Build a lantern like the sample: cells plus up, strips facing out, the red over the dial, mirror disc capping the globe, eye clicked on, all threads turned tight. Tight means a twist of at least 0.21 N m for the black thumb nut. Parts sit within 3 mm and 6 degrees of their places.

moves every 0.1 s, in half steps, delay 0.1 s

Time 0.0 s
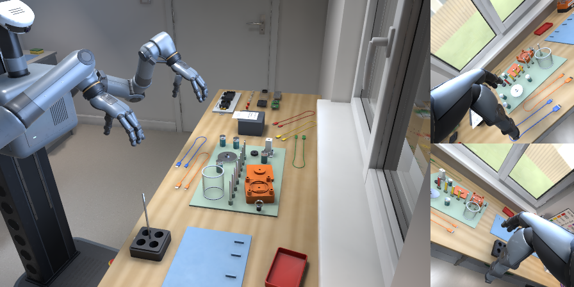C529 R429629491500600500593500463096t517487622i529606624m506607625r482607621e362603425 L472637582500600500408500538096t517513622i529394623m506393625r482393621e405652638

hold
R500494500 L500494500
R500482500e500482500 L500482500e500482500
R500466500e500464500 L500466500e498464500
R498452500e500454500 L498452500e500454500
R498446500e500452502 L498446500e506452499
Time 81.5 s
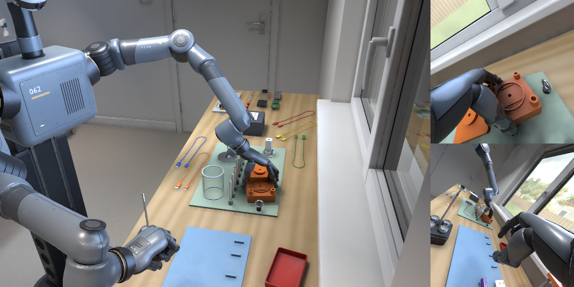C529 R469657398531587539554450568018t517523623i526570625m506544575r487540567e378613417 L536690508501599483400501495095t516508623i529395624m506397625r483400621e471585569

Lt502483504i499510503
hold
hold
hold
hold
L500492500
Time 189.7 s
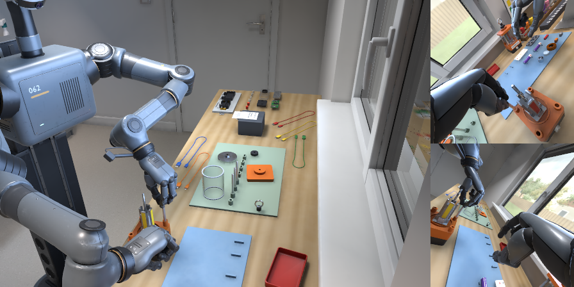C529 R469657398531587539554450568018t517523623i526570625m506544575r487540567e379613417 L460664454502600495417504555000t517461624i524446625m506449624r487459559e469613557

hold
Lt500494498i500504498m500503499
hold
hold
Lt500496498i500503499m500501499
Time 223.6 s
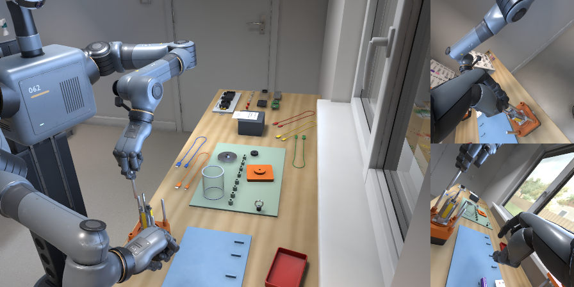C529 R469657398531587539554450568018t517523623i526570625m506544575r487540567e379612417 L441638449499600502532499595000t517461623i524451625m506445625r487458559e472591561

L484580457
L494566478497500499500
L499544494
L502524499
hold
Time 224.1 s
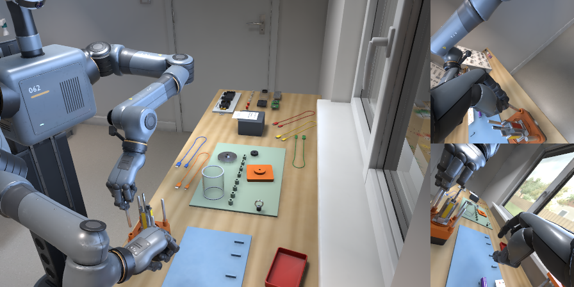C529 R469658398531587539554450568018t517523623i526570625m506544575r487540567e379612417 L438654440499600501532499595000t517461623i524451625m506445625r487458559e470600550

hold
L501500502
hold
hold
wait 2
L499500498496500500500
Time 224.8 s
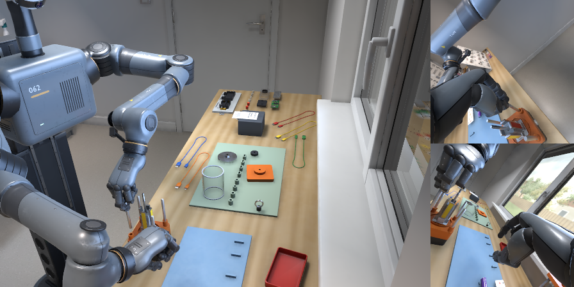C529 R469657398531587539554450568018t517523623i526570625m506544575r487540567e379612417 L438654441499600500532500595000t517461623i524451625m506445625r487458559e470601550

L499502498
L500506500
L501510502
L500510500
L498510501
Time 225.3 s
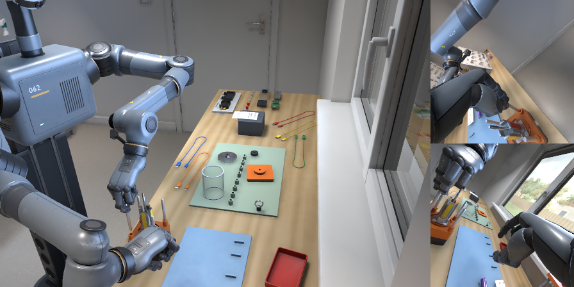C529 R469657398531587539554450568018t517523623i526570625m506544575r487540567e379612417 L438656440499600498532502595000t517461623i524451625m506445625r487458559e470602551

L498512501
L498512501
L500510500
L500510500
L500510500
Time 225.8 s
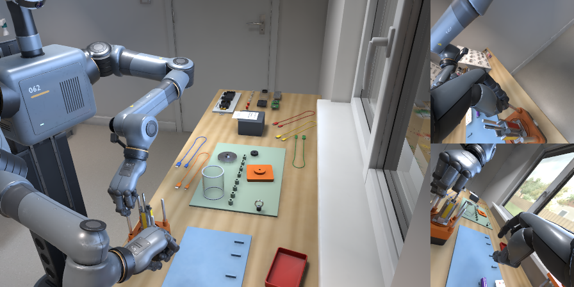C529 R469657398531587539554450568018t517523623i526570625m506544575r487540567e379612417 L438659440499600499532502595000t517461623i524451625m506445625r487458559e470604550

L500500500
Lt499496499m500505498
hold
hold
hold
hold
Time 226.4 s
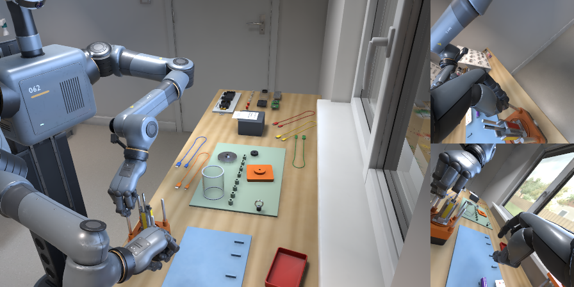C529 R469658398531587539554450568018t517523623i526570625m506544575r487540567e379612417 L438659440499600498532502595000t517461623i524451624m506445624r487458559e470604550

L500496500
L500492500
hold
hold
hold
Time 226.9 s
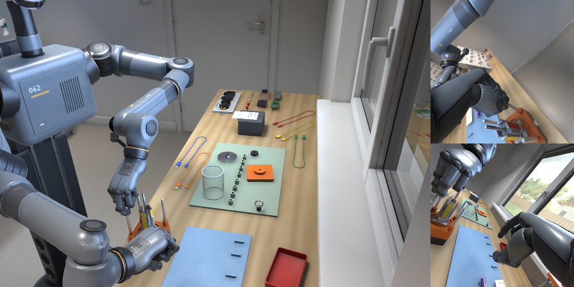C529 R469657398531587539554450568018t517523623i526570625m506544575r487540567e379612417 L438658440499600498532502595000t517461623i524451624m506445624r487458559e470603550

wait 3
L500500500499502498500
L500502500
L498506501501500497500
L498510501
L500510500
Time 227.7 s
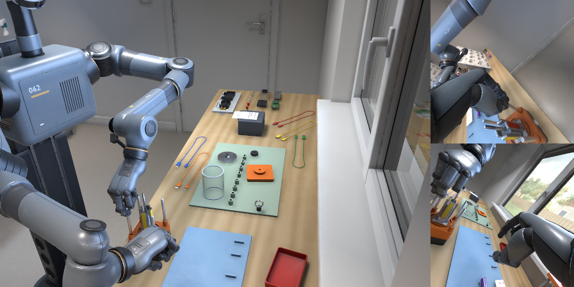C529 R469657398531587539554450568018t517523623i526570625m506544575r487540567e379612417 L438659440501600499533501595000t517461623i524451624m506445624r487458559e470604550

L500500500
hold
hold
hold
hold
hold
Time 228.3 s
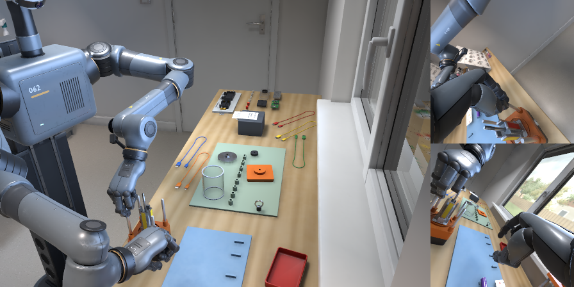C529 R469657398531587539554450568018t517523623i526570625m506544575r487540567e379612417 L438659440501600499533501595000t516461623i524451624m506446624r487458559e470604550

hold
L501496502
L501492502
hold
hold
hold
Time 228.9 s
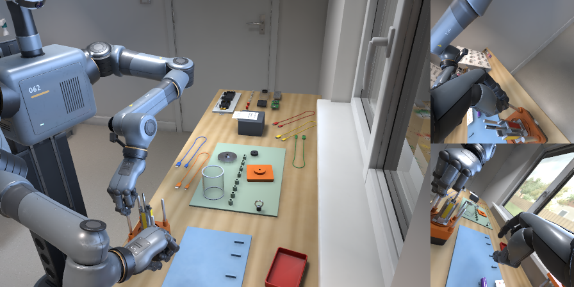C529 R469657398531587539554450568018t517523623i526570625m506544575r487540567e379612417 L438658440501600499533501595000t516461623i524451624m506446624r487458559e470603550

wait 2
L499500498497500499500t500494498
L497500499493500499500
L498502501
L500506500
L500510500
L500510500
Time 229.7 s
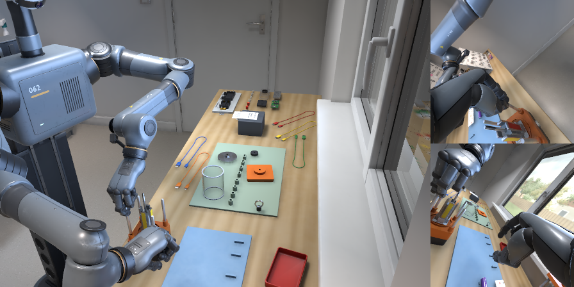C529 R469657398531587539554450568018t517523623i526570625m506544575r487540567e379612417 L438659440501600496532504595000t517461623i524451624m506445624r487458559e470604551

L500510500
L498510501
L498510501
L500510500
L500512500
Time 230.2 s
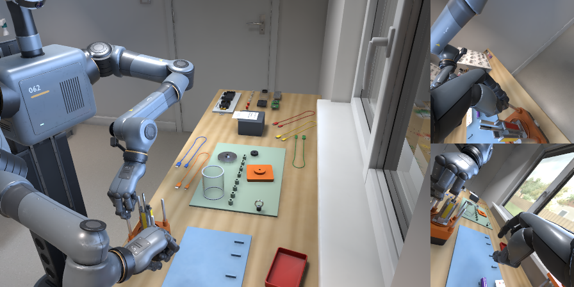C529 R469657398531587539554450568018t517523623i526570625m506544575r487540567e379612417 L438661440502600496533504594000t517461623i524451624m506445624r487458559e469606551

L500512500
L501508502
hold
hold
hold
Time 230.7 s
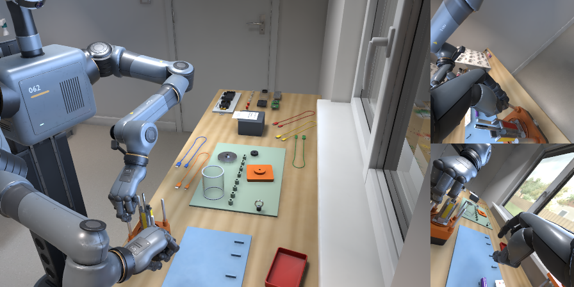C529 R469657398531587539554450568018t517523623i526570625m506544575r487540567e379612417 L438663440502600496533504594000t517461623i524451624m506445624r487458559e469607551

Lt500496499m500503498
Lt500499500m500501500
Lt500501500i500499500m500499500
Lt500501500m500499500
Lt500502500i500497501m500498500
Lt500502500i501492502m500497500
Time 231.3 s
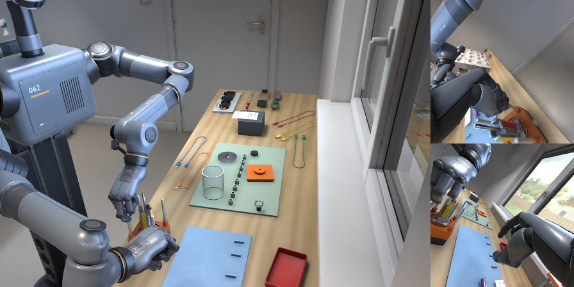C529 R469657398531587539554450568018t517523623i526570625m506544575r487540567e379612417 L438664440502600496532504595000t516463624i523453624m506444625r487458559e469607551

Lt500505500i501491501m500494500r500500501
Lt500507500i501484500m500491500r500501504
Lt500505500i501488499m500495500r500501505
Lr500501505
Li500498500m500501500r500500504
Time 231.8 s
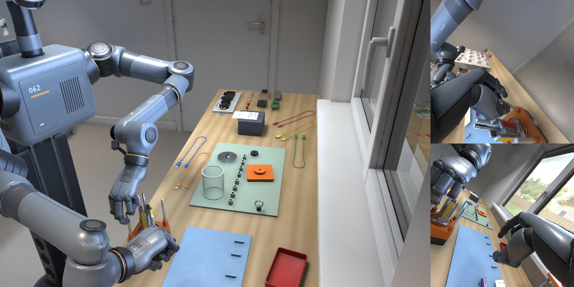C529 R469657398531587539554450568018t517523623i526570625m506544575r487540567e379612417 L438664440502600496532504595017t516469624i525437625m506436625r487459563e469607551

hold
hold
hold
L500486500
L501472502
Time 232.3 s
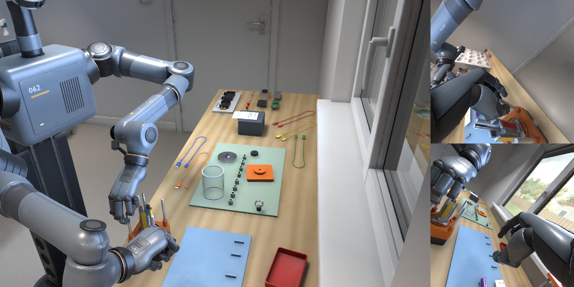C529 R469658398531587539554450568018t517523623i526570625m506544575r487540567e379612417 L438663440501600496532504595017t516470623i525437625m506437625r487459566e469607551

L503460510
L503456521501498502500
L507468528
L507486528502500504500
L504496518501500502500
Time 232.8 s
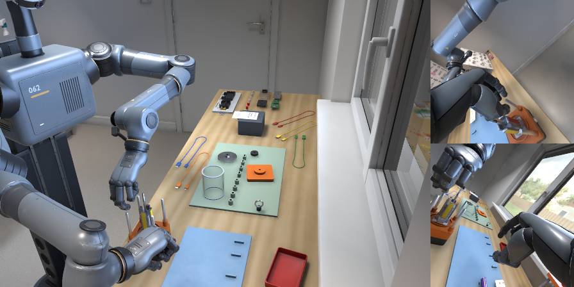C529 R469657398531587539554450568018t517523623i526570625m506544575r487540567e379612417 L439655445501600496532504595017t516470623i525437625m506437625r487459566e471603555

hold
hold
hold
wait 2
Lt500505501i500494502m500503498
Lt500517502i502480503m500514486
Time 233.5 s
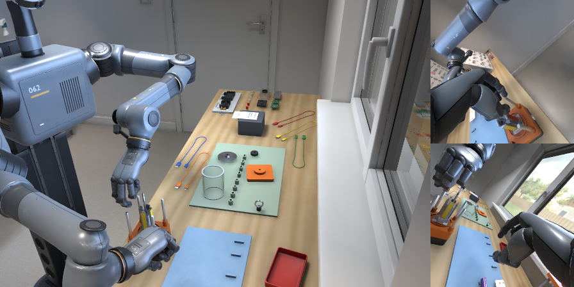C529 R469657398531587539554450568018t517523623i526570625m506544575r487540567e379612417 L439654446500600496532504595017t516470623i525437625m506437625r487459566e471602557

Lt500532501i503468501m500518469
Lt500537498i503466497m500515459
L500500500t500528496i502477496m500506466
Lm500500482
Lt501506498m500500493
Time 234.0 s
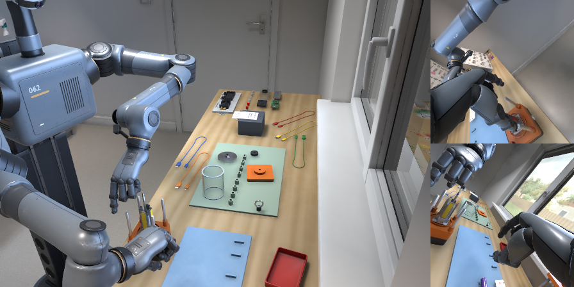C529 R469657398531587539554450568018t517523623i526570625m506544575r487540567e379612417 L439654446500600496532504595063t516507623i529398625m506456582r487459566e471602557

hold
hold
L505498515501500502500t500491502i499508501
L510496535502498504500t500489503i500508502m500500499
L521496561503496505500t500493502i500505501e505484564
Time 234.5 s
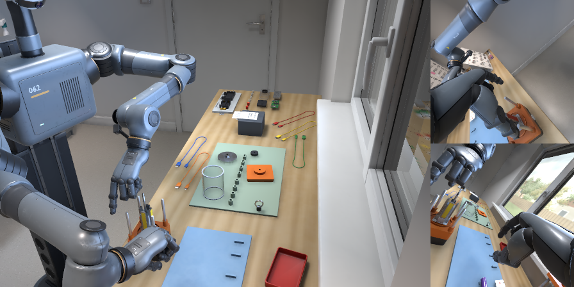C529 R469658398531587539554450568018t517523623i526570625m506544575r487540567e379612417 L440654447500600496532504595069t517512622i529397624m506456575r487459566e471602558

L532498584503496507500t500496501i500502501e501478584
L545500596504496509500t500494501i500506501m500500498r500500498
L552502597504496509500t499500500i500501500m500500501r500501500
L558506596507496510500t500497500i500503500m500500499r500500499
L564508591507496510500t500498500i500502500m500500497r500500497
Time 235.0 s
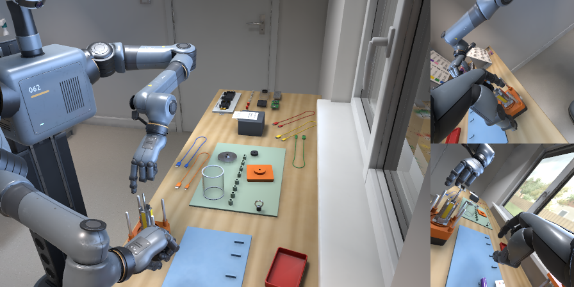C529 R469657398531587539554450568018t517523623i526570625m506544575r487540567e379612417 L449654469494600499528503596053t517501625i528406626m506456574r487459565e470598581

L572510585507496510500t500497500r500500497
L580512581507496510500t500504499i500497499m500500502r500500502
L586516576505496511500
L591518569505496511500e487490524
L594520561506496508500
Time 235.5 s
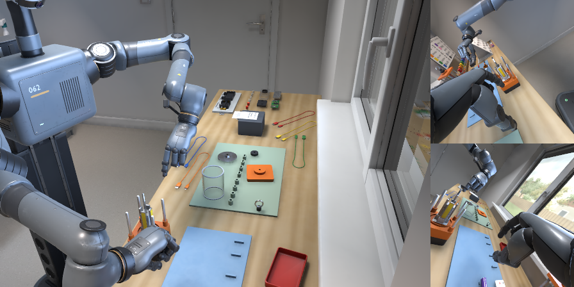C529 R469657398531587539554450568018t517523623i526570625m506544575r487540567e379612417 L468657491484599503524501597055t517502624i528405625m506456574r487460566e464593598

L595522554506496508500
L592528547504496509500
L586532540503496507500
L561532526504498505500
L536528514
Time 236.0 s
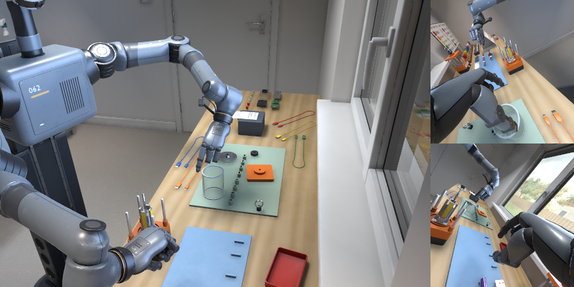C529 R469658398531587539554450568018t517523623i526570625m506544575r487540567e379612417 L493664505476597505520500598058t517504623i528403625m506456575r487459567e464597598

L513516505
hold
L498498501500498500500
hold
L500500500
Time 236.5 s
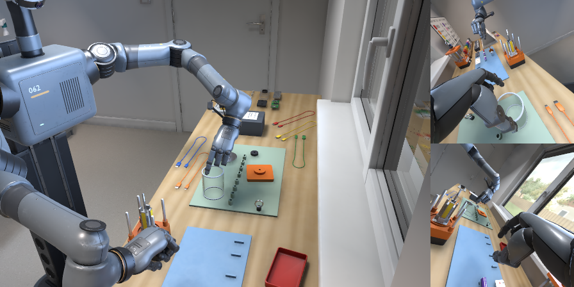C529 R469657398531587539554450568018t517523623i526570625m506544575r487540567e379612417 L497667507475597507520498598058t517504623i528403625m506456575r487459567e465599595

hold
hold
hold
L500512500
L501526497502502499500
L501536497
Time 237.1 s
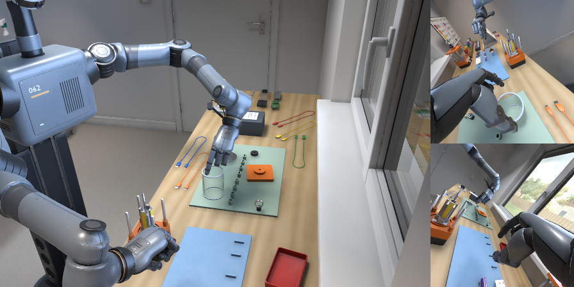C529 R469657398531587539554450568018t517523623i526570625m506544575r487540567e379612417 L497668507475597506519499598058t517504623i528403625m506456575r487459567e465599595

L501538497
L500534500
L498526501
L498514501
hold
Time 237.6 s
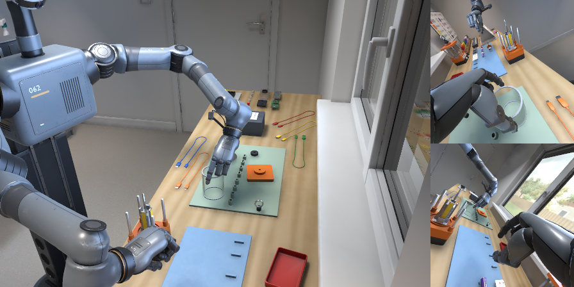C529 R469658398531587539554450568018t517523623i526570625m506544575r487540567e379612417 L497677507475597507520498598058t517504623i528403625m506456575r487459567e466604593

hold
Lt500497500i500503500
Lt500491500i499509500
Lt500488500i499512500
Lt500497501i500503501m500500499
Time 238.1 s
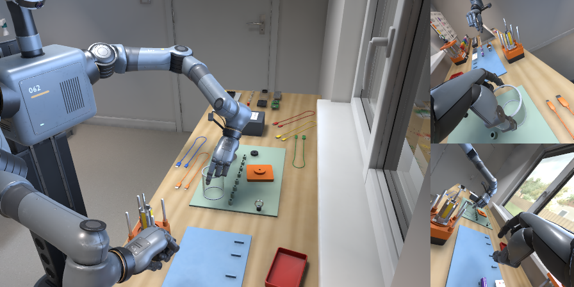C529 R469657398531587539554450568018t517523623i526570625m506544575r487540567e379612417 L497678507475597507520498598050t517499624i528409625m506456575r487459567e466604593

L500500500t500495501i500504501m500500497r500500498
Lt501490501i499509501r500500497
Lm500500497
Lt501489500i499510500m500500497r500500497
Lm500500497r500500497
Lm500500497
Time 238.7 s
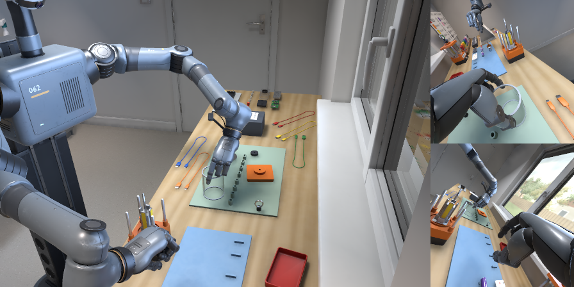C529 R469657398531587539554450568018t517523623i526570625m506544575r487540567e379612417 L497678507475597507520498598048t517497624i527411626m506456571r487459564e466604593

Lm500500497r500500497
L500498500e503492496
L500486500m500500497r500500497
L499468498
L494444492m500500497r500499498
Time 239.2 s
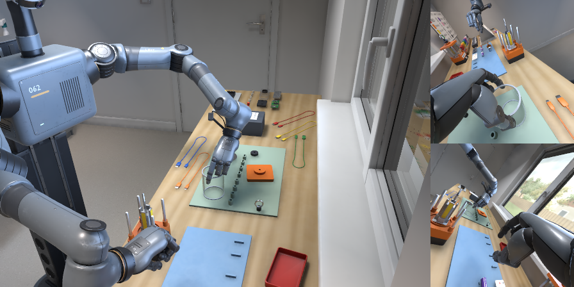C529 R469657398531587539554450568018t517523623i526570625m506544575r487540567e379612417 L497677507475597507520498598047t516497624i527411625m506456567r487459559e466603593

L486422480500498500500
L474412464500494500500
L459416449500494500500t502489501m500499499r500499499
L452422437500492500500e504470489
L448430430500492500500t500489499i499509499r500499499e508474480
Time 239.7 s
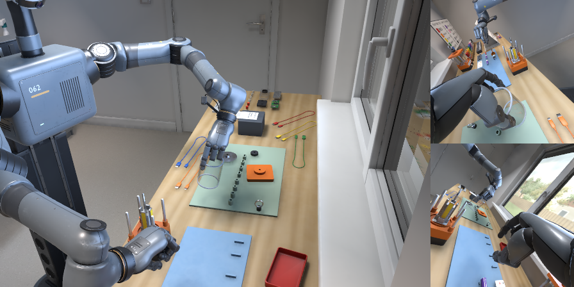C529 R469657398531587539554450568018t517523623i526570625m506544575r487540567e379612417 L492658500475597507517498598039t517491624i527417626m506456564r487458557e466596595

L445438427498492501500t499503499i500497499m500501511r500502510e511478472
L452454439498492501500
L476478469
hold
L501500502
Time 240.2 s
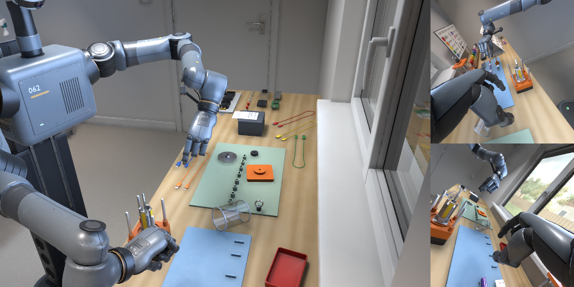C529 R469658398531587539554450567018t517523623i526570625m506544575r487540567e379612417 L480644484475597505510498599037t517490624i527417625m506457574r487460566e468590589

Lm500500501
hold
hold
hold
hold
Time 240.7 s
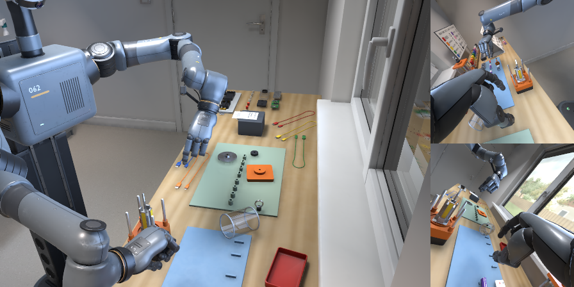C529 R469657398531587539554450568018t517523623i526570625m506544575r487540567e379612417 L480644484475597504510498599038t517491623i527417625m506456575r487460567e468591590

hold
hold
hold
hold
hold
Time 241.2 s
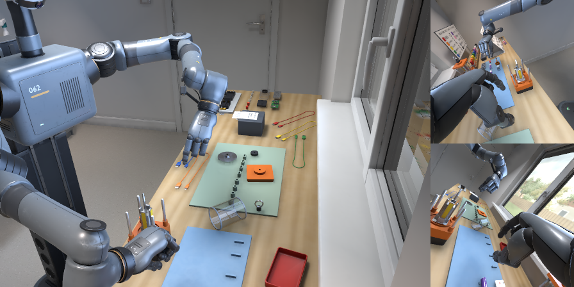C529 R469657398531587539554450568018t517523623i526570625m506544575r487540567e379612417 L480644484475597504510498599038t517491623i527417625m506456575r487460567e468591590

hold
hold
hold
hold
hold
